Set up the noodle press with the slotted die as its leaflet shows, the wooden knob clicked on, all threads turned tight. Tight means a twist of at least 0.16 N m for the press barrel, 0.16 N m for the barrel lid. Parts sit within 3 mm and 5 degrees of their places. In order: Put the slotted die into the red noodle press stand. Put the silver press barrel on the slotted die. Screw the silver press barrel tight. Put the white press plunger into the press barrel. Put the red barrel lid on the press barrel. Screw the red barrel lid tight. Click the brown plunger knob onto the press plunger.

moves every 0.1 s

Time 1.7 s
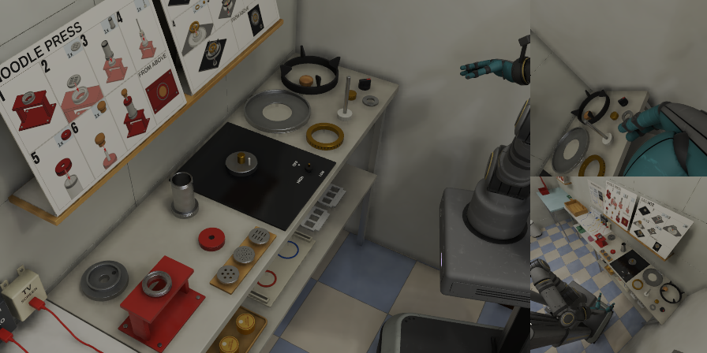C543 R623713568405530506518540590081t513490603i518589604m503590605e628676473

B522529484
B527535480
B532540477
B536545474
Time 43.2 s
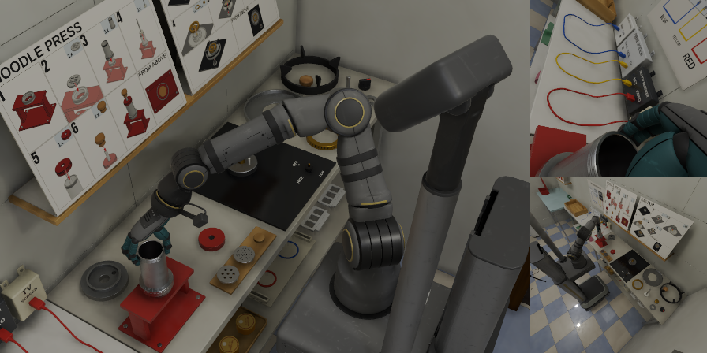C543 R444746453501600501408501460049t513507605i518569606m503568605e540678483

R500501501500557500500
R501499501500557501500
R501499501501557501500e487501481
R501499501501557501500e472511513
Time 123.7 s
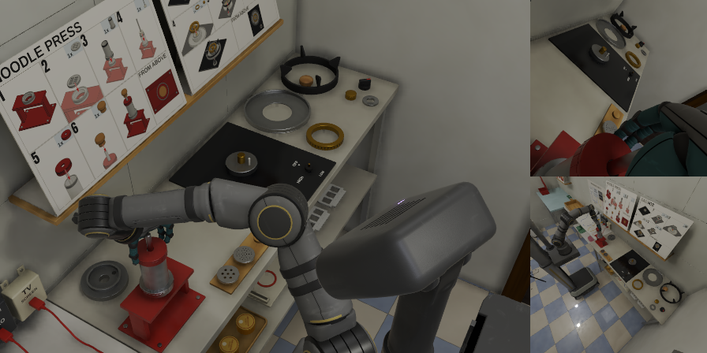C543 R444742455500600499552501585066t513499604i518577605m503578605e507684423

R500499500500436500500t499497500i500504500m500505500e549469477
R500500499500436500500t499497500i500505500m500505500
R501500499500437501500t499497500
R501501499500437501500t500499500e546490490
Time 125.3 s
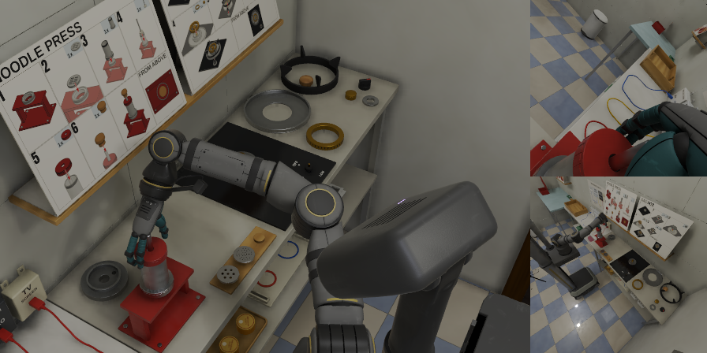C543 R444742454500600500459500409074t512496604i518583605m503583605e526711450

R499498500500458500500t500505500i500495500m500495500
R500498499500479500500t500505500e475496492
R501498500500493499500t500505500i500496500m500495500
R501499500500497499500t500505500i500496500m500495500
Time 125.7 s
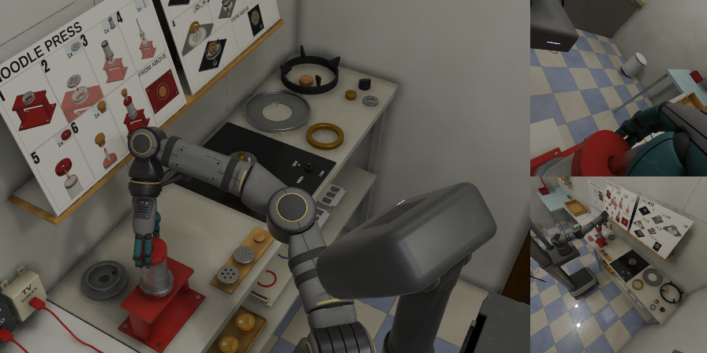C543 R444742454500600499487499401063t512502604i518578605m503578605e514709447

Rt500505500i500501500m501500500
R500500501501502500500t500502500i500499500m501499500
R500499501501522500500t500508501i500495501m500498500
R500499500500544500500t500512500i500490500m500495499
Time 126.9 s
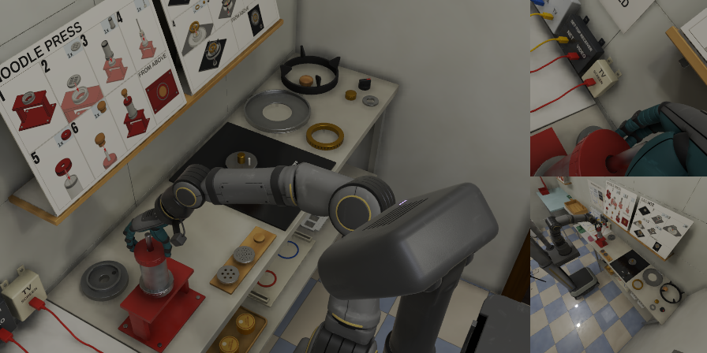C543 R444742454501600499406501535060t513504605i518576605m503576605e539676420

R499501501500559500500
R499500501500555500500
R500499501500554500500
R500499502501557499500
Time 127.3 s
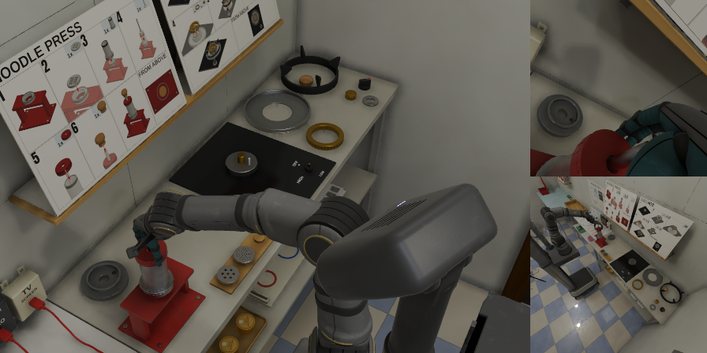C543 R444742454500600498453502588060t513503605i518576605m503576605e527669400

R500499503501560499500
R499500503501563499500e469521549
R500500503501564499500e462531553
R500500503501564498500e457539550
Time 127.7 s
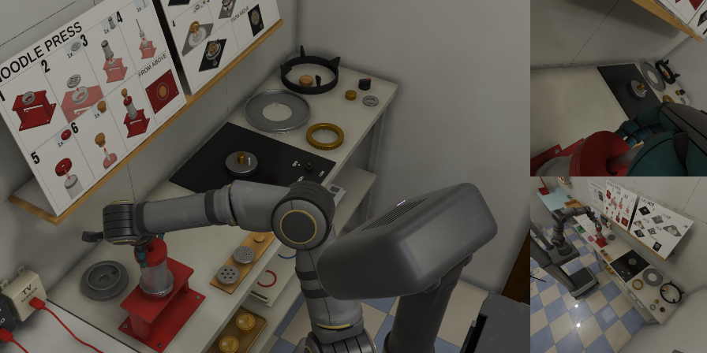C543 R444742454499600499531502595060t512503605i518575605m503576606e517676416

R501500503500564498500
R502501502500565498500t502516499i499494500
R502501501500554498500
R501501501500532498500
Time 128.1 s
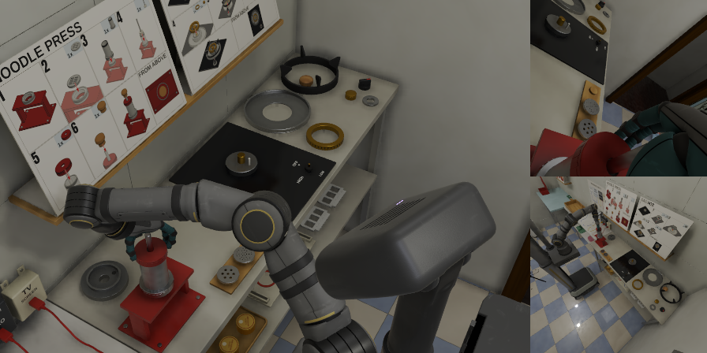C543 R444742454499600500588501548060t511503604i518575605m503576606e501689425

hold
Rt504515500
R502500501
hold
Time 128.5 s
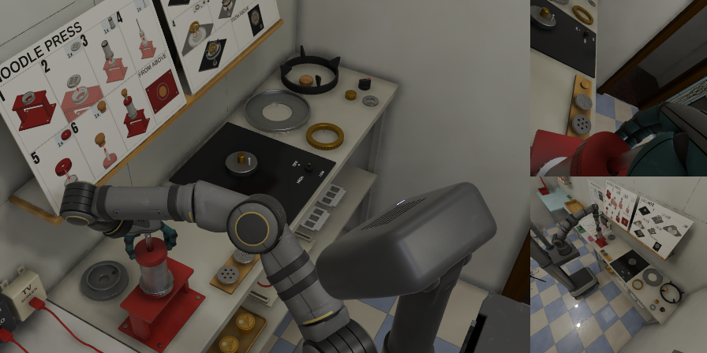C543 R444742454499600500590501544060t512503604i518575605m503576606e498691426

hold
R501500501499499498500t501508500i500496500m500498499
R501500502499495498500t500501500i500499500m500499500
R501500502499476499500t500499500i500501500m500501500
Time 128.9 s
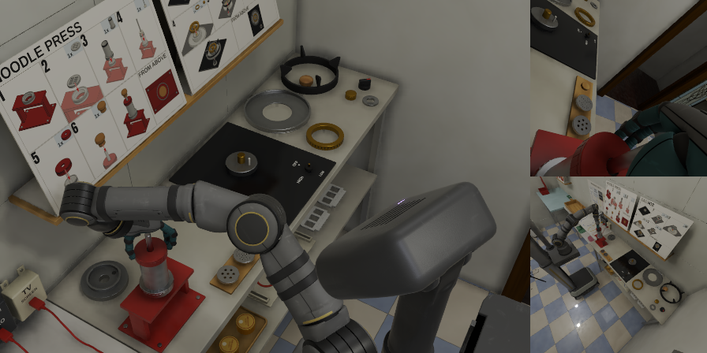C543 R444742454500600500588500548062t512501604i518576605m503576605e498691426

R501500501500455500500t500499500i500502500m500502500
R501500499500441500500t499499500i500503500m500503500
R501500499500437500500t499499500i500503500m500504500
R501500499499437499500t499496500i500505500m500505500
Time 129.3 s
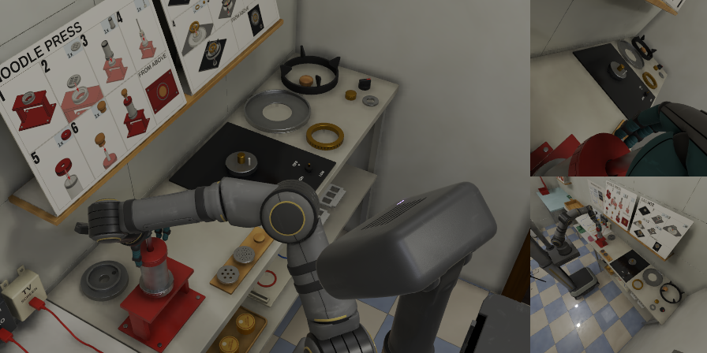C543 R444742455500600500534500594069t513498604i518579605m503580605e512681423

R501500499499437499500t499496500
R500500499499436500500t500497500
R500501499499436500500t501500500
R500500500499436501500e552512521
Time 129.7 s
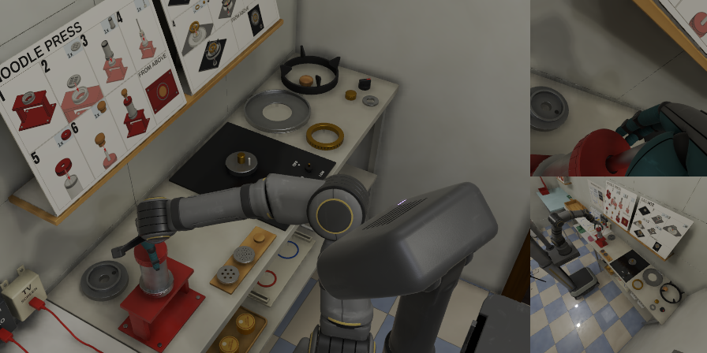C543 R444742454502600499454502589075t512495604i518582605m503582605e530675419

R500499501499437501500m501500500
R500497501499437502500
R500498501499437502500e533564558
R500498502499436502500
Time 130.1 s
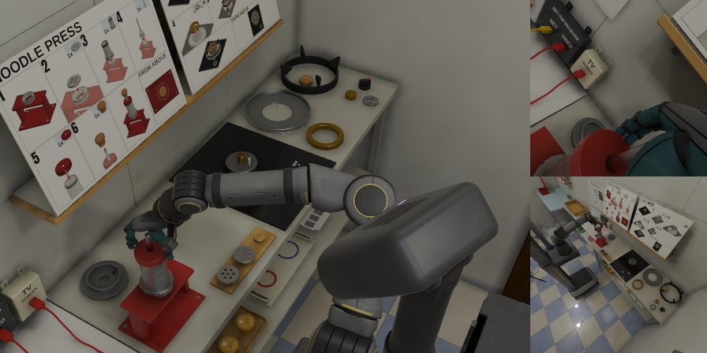C543 R444742454502600500407502538074t513496604i518582605m504582605e546690436

R501500502499436501500
R500501501499436501500e479546530
R500502500498437500500e466526518
R500500500498437500500e454511509
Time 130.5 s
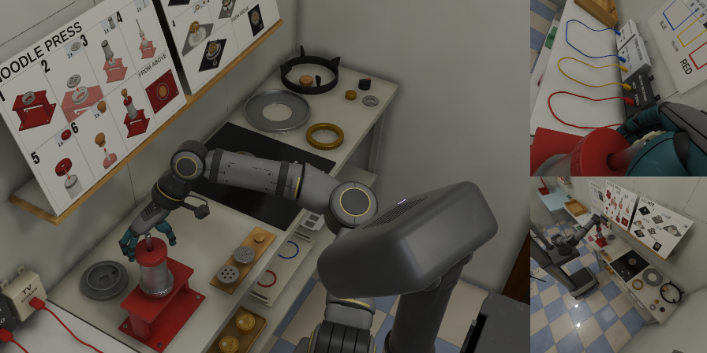C543 R444742454502600500414501449074t513496604i518582605m504582605e541708449

R500500500499437500500e445509505
R500500500499437501500e437503498
R499500500499440500500t500505500i500497500m500497500e436499489
R499499500499459500500t500507500i500495500m500495500
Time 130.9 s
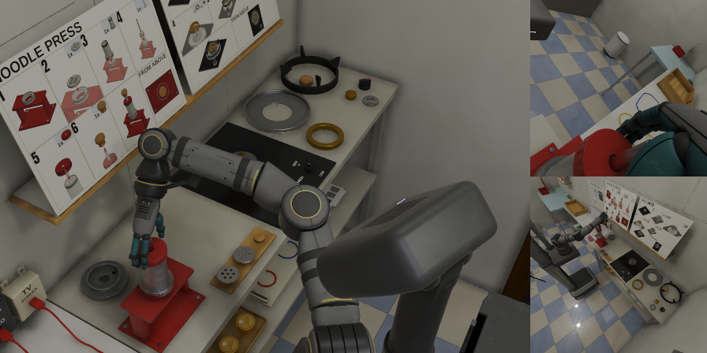C543 R444742454501600500468500405072t513497604i518582605m504582605e519710449

R500498499500479500500t500507500e475496492
R501499500500493499500t500507500i500496500m500495500
R501500500500497499500t500507500i500501500m500495500e496494496
R500500500500498500500t500504500i500498500m500499500
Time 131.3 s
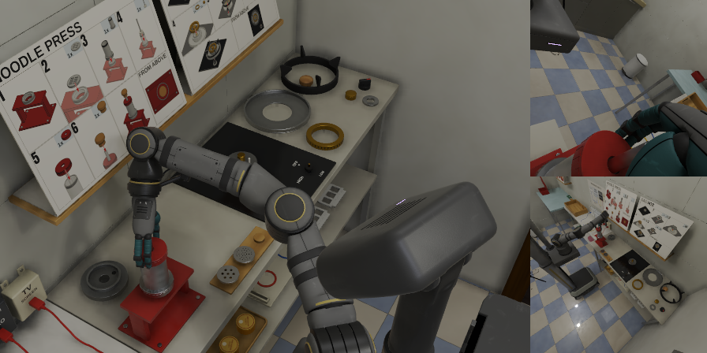C543 R444742454501600499487499401062t513503604i518579605m504577605e513709446

R500500500501501500500t500509501i500494501m500498500
R500500500501521500500t500514500i500490501m500496500
R500500500501544499500t500516500m500495500
R500500500500559500500
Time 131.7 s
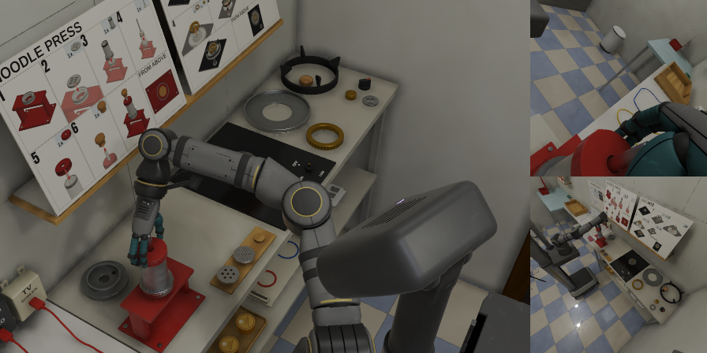C543 R444742454501600500455501411060t513505605i518577606m503578605e521705447

R500500500500564500500i499491500e560471488
R499500500500564500500
R499500501500564500500
R499500501500564501500
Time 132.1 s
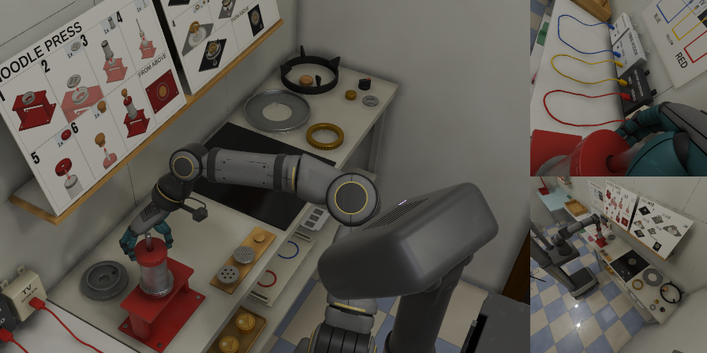C543 R444742454502600500404502473060t513505605i518577605m504577605e540692439

R499500501501564501500
R499500501501564500500
R499502502500563500500
R499501502500559500500
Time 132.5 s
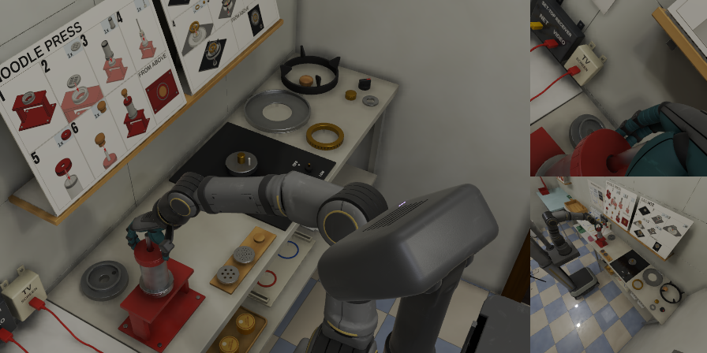C543 R444742453502600499415502552060t513504605i518577605m504577605e534672411

R499500502501555500500
R499499502501554499500
R499499503501557499500
R500500503502560499500
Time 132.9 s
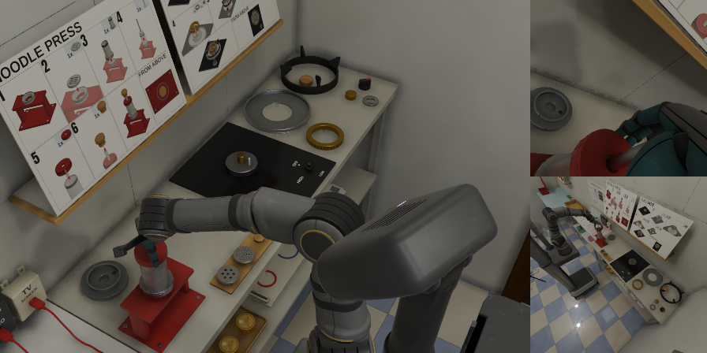C543 R444742454501600498471503596060t513504605i518577605m503577605e525670403

R500500503502563499500e469522548
R500500503502564499500e462531553
R501500504502565499500
R501501503501565499500t505516499i498493500
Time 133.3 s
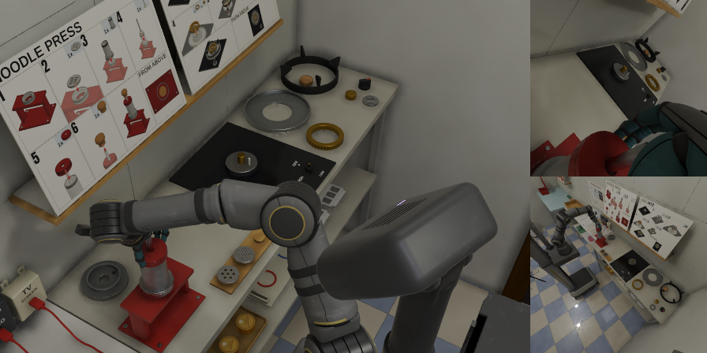C543 R444742454500600499550500587060t508503604i518575606m504575605e512679420

R501501503501565499500t508517500m500498500
R501502502500554498500
R502502502500532498500t510517500
R502502502499513499500
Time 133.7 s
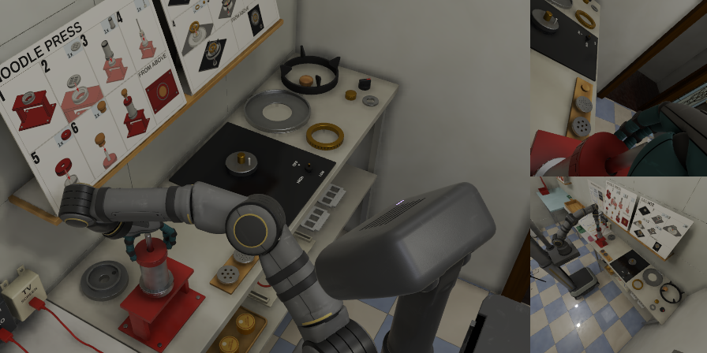C543 R444741454501600500589499545060t508503604i518575605m504576605e498691424

hold
Rt511517500
hold
R501500501500500500500
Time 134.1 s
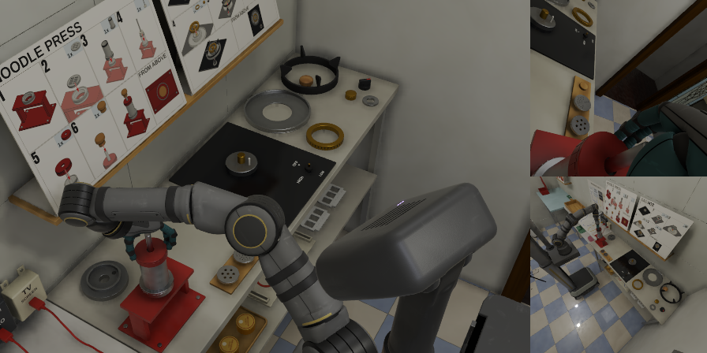C543 R444741454501600500590499544060t510503604i518575605m504576605e498691425

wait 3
Rt509516499
Rt505508500i499497500m500499500
Rt500499500i500501500m500501500
hold
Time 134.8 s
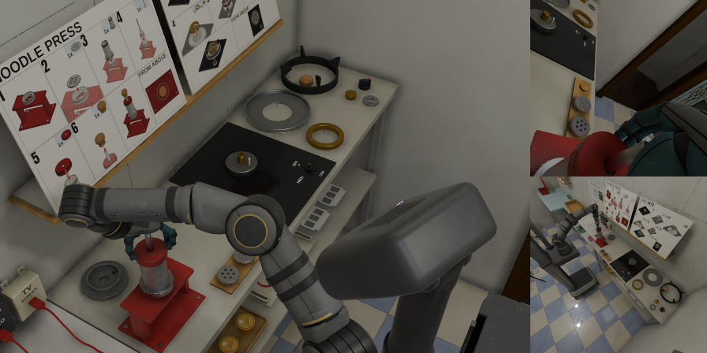C543 R444741454501600501589499545061t511502604i518576605m504576606e498691424

Rt500499500i500502500m500502500
Rt501499500i500503500m500503500
R500500501t501498500i500504500m500504500
Rt502493500i500507500m500507500
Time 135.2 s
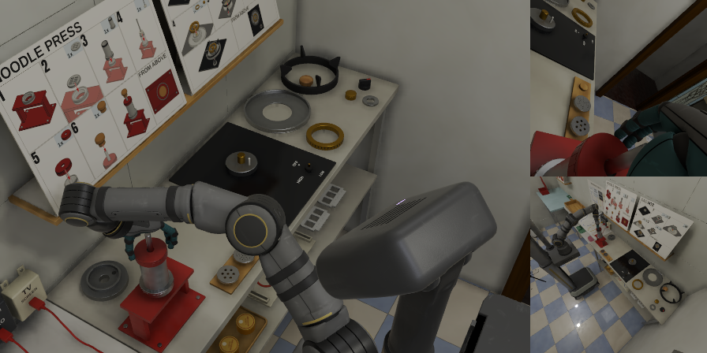C543 R444741454501600501590499544067t510499604i518579605m504579606e498691425

Rt503493500
Rt502496500
Rt501501500i500499500m500500499
R500493501499499500500t500508501i500493500m500494500
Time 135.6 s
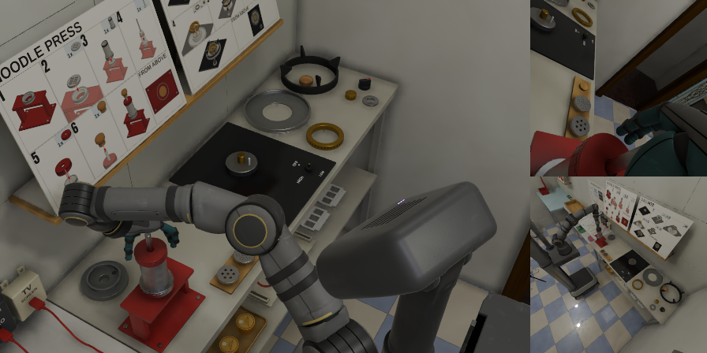C543 R444741454501600500590499544077t513494604i518583605m504584605e498691425

R501482503498497500500t500512500i500488500m500489500
R502472507497491499500t500504500i500498500m500499500
R502468512497485498500t500508500i500497500m500498500e503492493
R504469518496481497500t500502500i500497500m500496500
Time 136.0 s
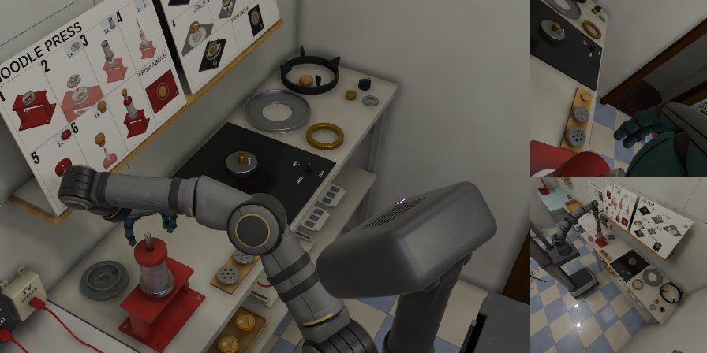C543 R444731457503600497583499556060t513504605i518576606m504578605e499689423

R506472523496480497500i500499500m500499500
R509478529496480497500t500507500i500496500m500497500e511498507
R511486533496479497500t500499500i500501500m500499500
R513494535497479496500t500504500i500497500m500497500
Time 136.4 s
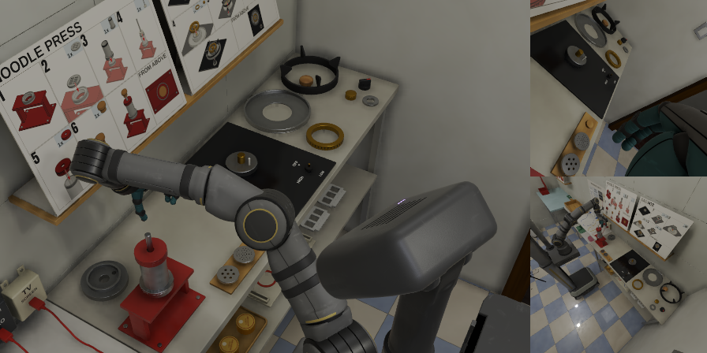C543 R448724468509599492565500576054t513507605i518573606m504574605e502688425

R514500535497479496500t500498500i500499500
R514506534498479496500t500504500i500497500
R513512534498479496500t500498500i500501500
R511516533498480496500i500501500
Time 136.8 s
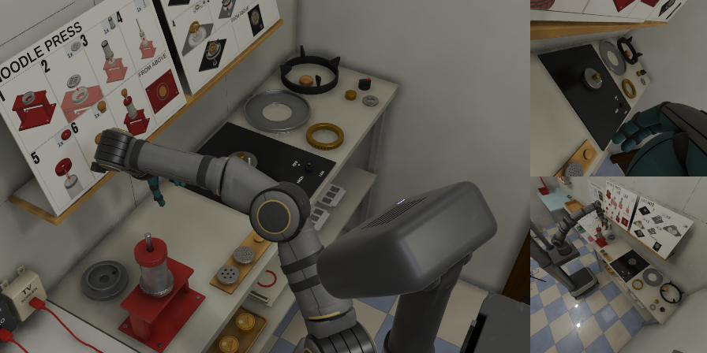C543 R453727481516598493542500591052t513508605i518572606m504573605e508687428

R509519531498480496500
R508522530498480496500
R507524528499479495500e515507514
R506526527499479495500
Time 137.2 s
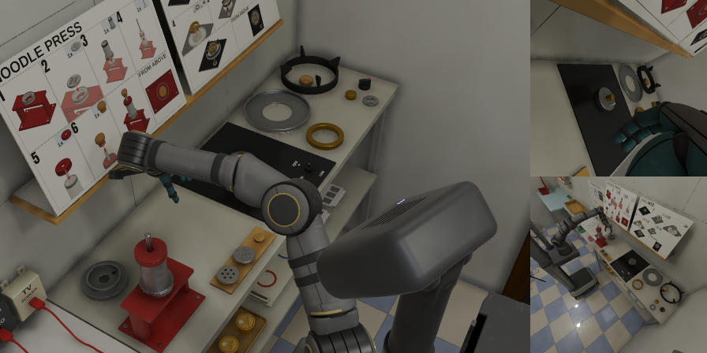C543 R456735492524597496517500599054t512506605i518573606m504573605e513689433

R505527526500479495500
R504527525500480496500
R503528524500480496500
R502529524500479496500
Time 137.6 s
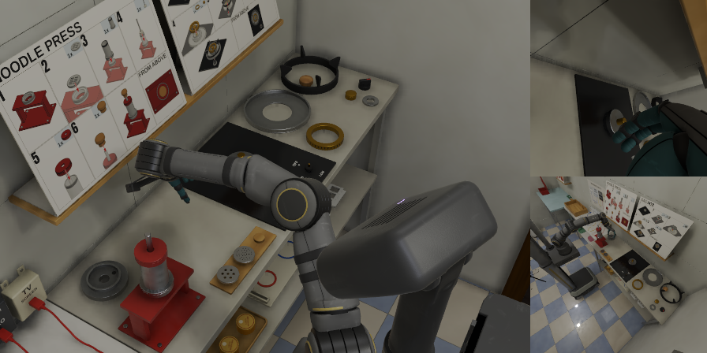C543 R458746502531595502490501600054t512506605i518573606m504573605e517692437

R501530524501479495500
R500530523502479495500
R500530523502480496500
R499530523502479496500
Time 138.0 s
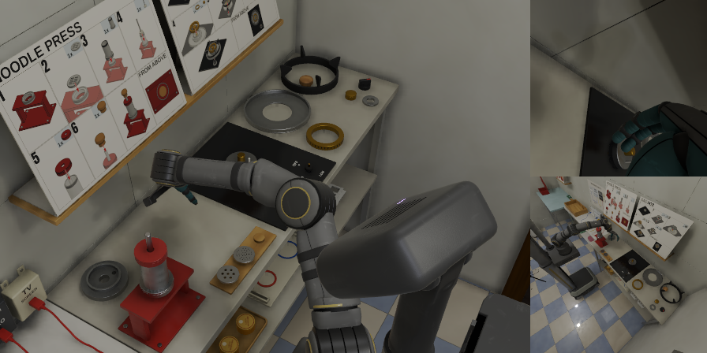C543 R458757511535593513464501593054t512506605i518573606m504573605e520697442

R498529523502479496500
R496529523502479496500
R496529523503480496500
R495528523503482497500
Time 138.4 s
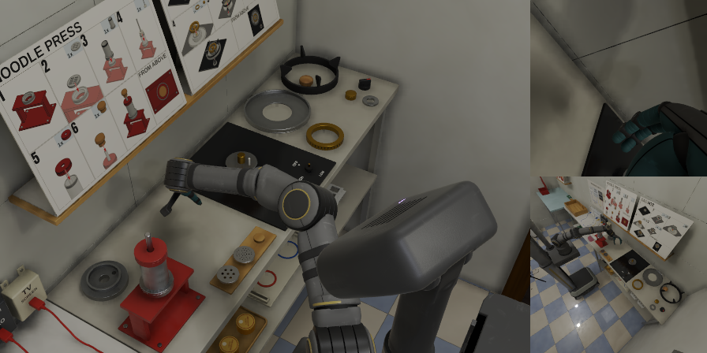C543 R456768520535590525440501580054t512506605i518573606m504573605e521704446

R495525522503486498500
R495519516502492499500
R497510508
R499503502500499500500
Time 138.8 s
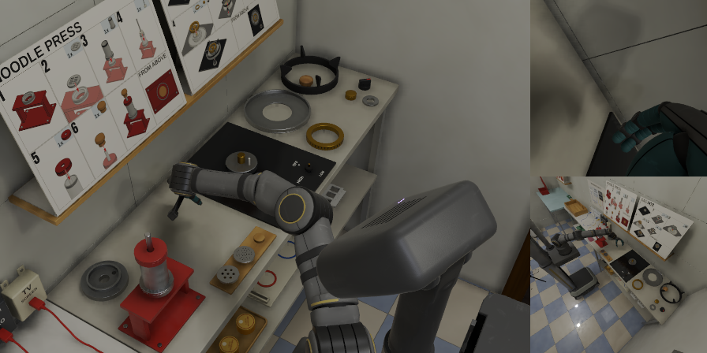C543 R455774525534589530433501574054t512506605i518573606m504573605e519710449

hold
R500499500
hold
B500498500
B500493500
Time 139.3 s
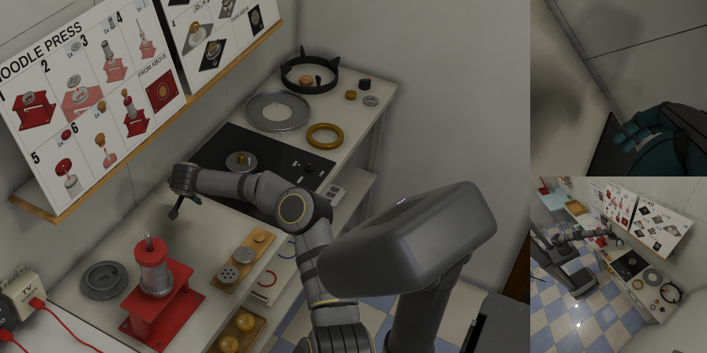C543 R455774525534589530432501574054t512506605i518573606m504573605e520711449

B501487500
B501480500
B501473500
B501466500
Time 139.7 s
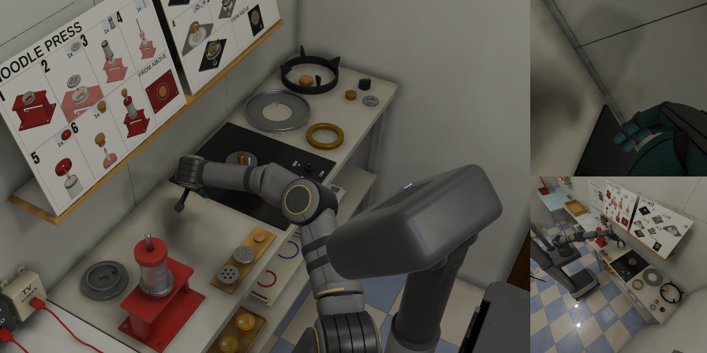C543 R458774532534589530432501574054t512506605i518573606m504573605e523710456

B501460500
B502455500
B502450500
B502445500
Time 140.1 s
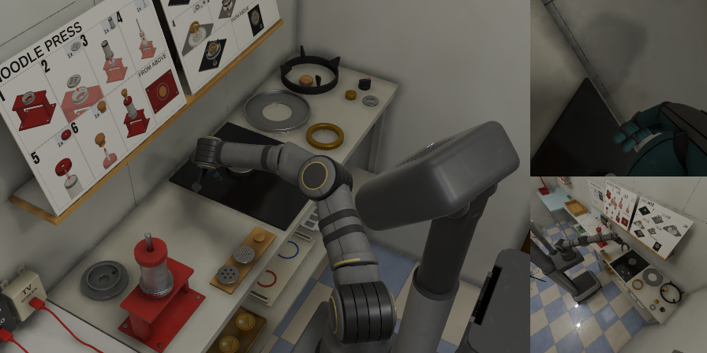C543 R467774549534589530433501574054t512506605i518573606m504573605e532710473

B502440500
B503436500
B503433500
B503431500
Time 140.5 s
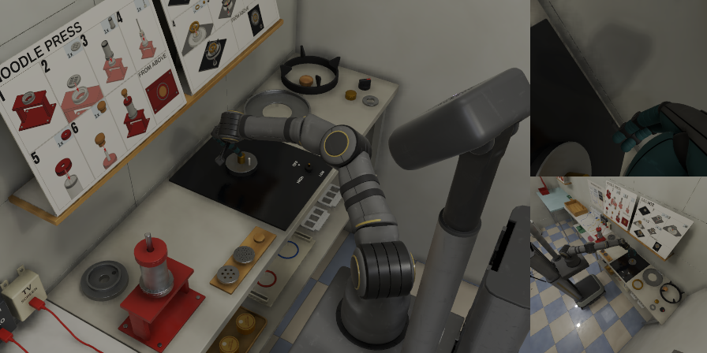C543 R478774570534589530433501574054t512506605i518573606m504573605e545710497

B502429500
B502428500
B503427500
B503427500
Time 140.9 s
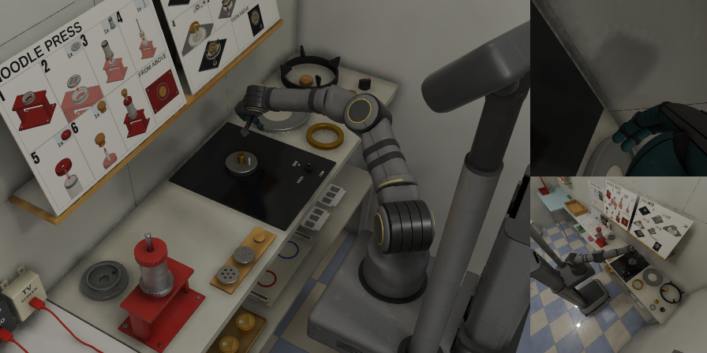C543 R493774598534589530433501574054t512506605i518573606m504573605e559710525

B503428500
B503429500
B503430500
B502433499
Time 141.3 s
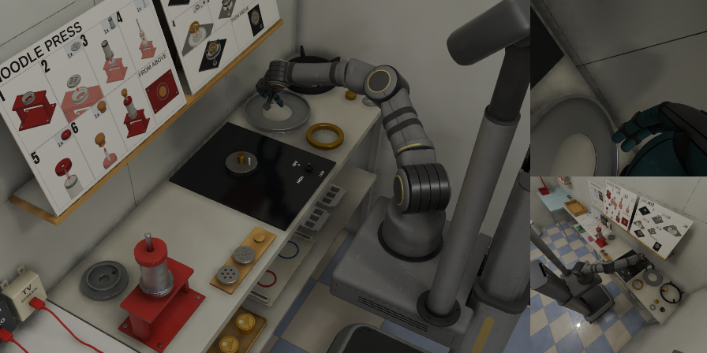C543 R507774626534589530433501574054t512506605i518573606m504573605e574710552

B502437499
B502441500
B502445500
B502449500
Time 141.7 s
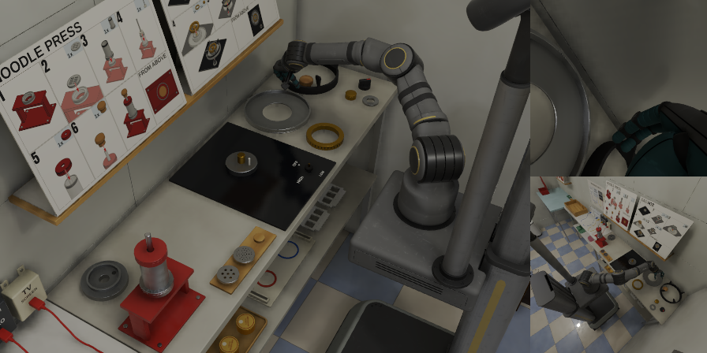C543 R521775652534589530433501574054t512506605i518573606m504573605e586710575

B502454500
B502460500
B501467500
B501473500
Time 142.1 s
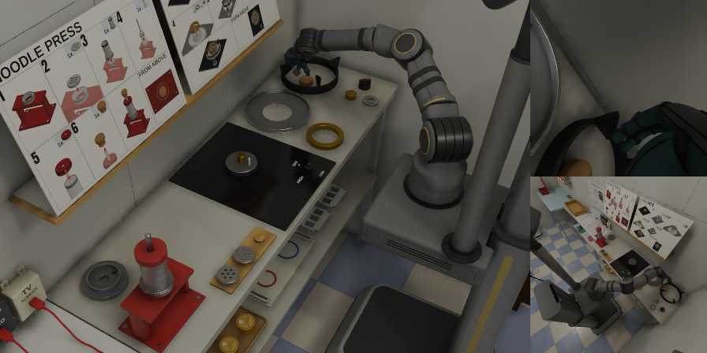C543 R529775668534589530433501574054t512506605i518573606m504573605e594710591

B501479500
B501486500
B500493500
hold
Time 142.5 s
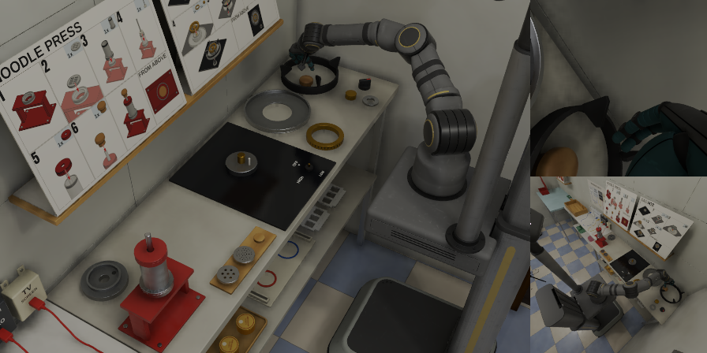C543 R532775674534589530433501574054t512506605i518573606m504573605e597710597

hold
hold
hold
R498505498
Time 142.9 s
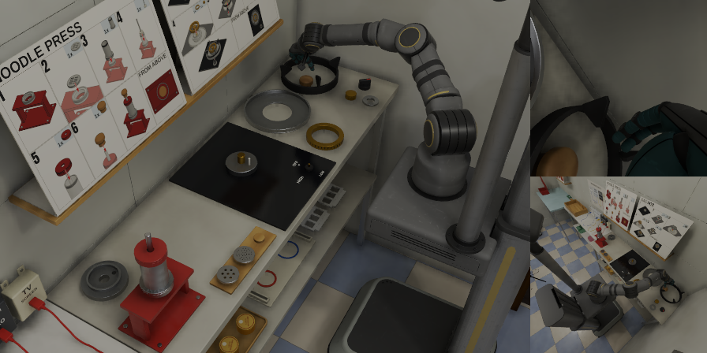C543 R532774674534589530433501574054t512506605i518573606m504573605e597710597

R496511495500499500500
R496516494
R498517496501499500500
R500516498
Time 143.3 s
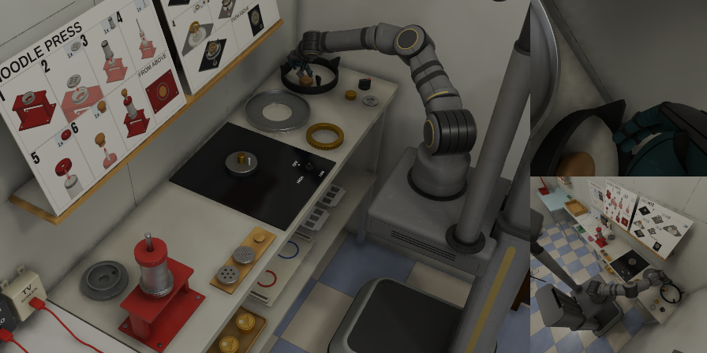C543 R531780672533589531432500573054t512506605i518573606m504573605e596712597

R501514500
R501509501500499500500
R501504501
hold
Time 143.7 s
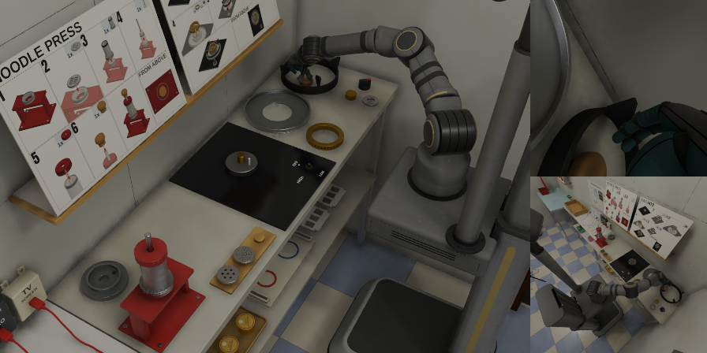C543 R531783672533589531431500573054t512506605i518573606m504573605e596713598

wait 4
R500499501
hold
hold
hold
R501501500
